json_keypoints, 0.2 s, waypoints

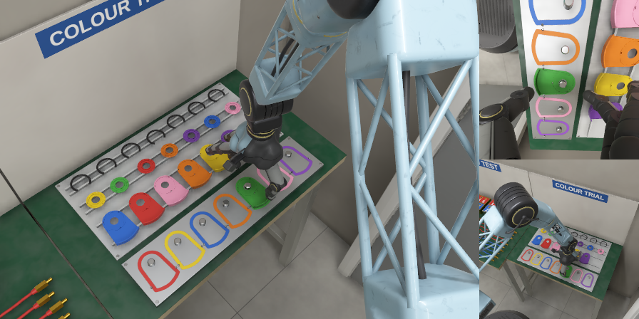R 616 -242 52, 1 0 -100, 99 14 1, 92, tips 0 -59 176, 30 121 160, 0 56 178, -30 121 160. Camera 186 172 951, 44 -38 -81, -58 -81 6
{"arm": {"points": [615.4, -241.6, 171.7, 560.7, -249.4, 51.4, 671.9, -234.0, 52.1], "thumb": [0.0, -59.3, 176.1], "index": [30.3, 121.2, 159.9], "middle": [0.0, 56.3, 178.0], "ring": [-30.3, 121.2, 159.9]}}

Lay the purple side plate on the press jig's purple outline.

{"arm": {"points": [658.7, -259.0, 172.6, 603.5, -266.9, 52.2, 715.5, -251.3, 53.0], "thumb": [0.0, -59.8, 176.0], "index": [30.3, 124.4, 157.1], "middle": [0.0, 56.6, 177.7], "ring": [-30.3, 124.4, 157.1]}}
